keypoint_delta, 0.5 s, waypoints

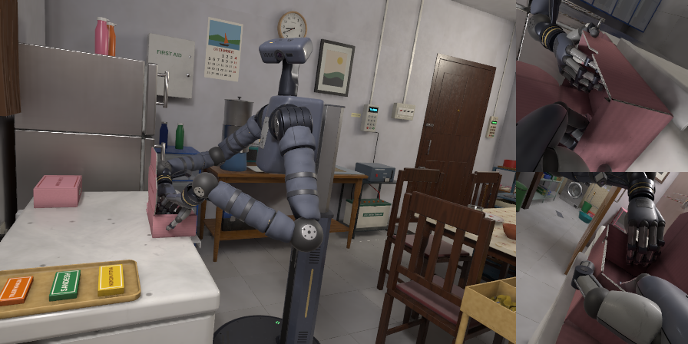R -281 434 1198, 21 94 -28, 29 -33 -90, 13, tips 73 79 77, 21 106 124, 5 107 126, -13 107 122, -31 103 102. L -240 395 992, -46 88 -8, 36 10 -93, 11, tips 12 -40 119, 21 -66 123, 5 -66 123, -12 -76 121, -27 -77 109. Base. Camera 1281, 2 19 98, 99 -10 0

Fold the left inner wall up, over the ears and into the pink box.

R498508500507499499504503507t497502500i500500500m498497498r501500499l500500500 L486504486532515530540517510t506478493i500516495m500514497r500513500l500513500 B500500500
